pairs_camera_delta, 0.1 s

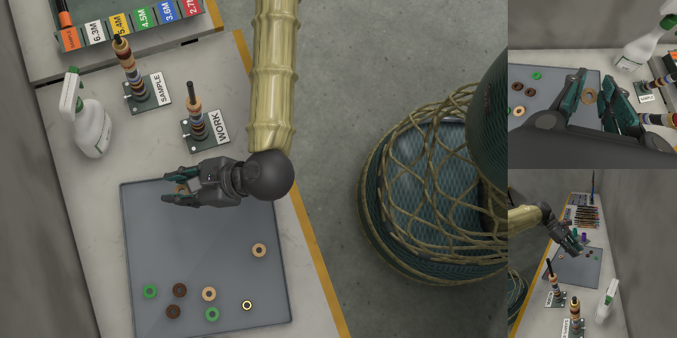R -143 38 1189, -72 12 68, 7 -97 25, 29. Camera 1371, 2 -24 -97

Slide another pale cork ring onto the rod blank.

position x=+5 y=-38 z=-33 rotation rx=+0.2 ry=+0.1 rz=+0.1 grip=-29
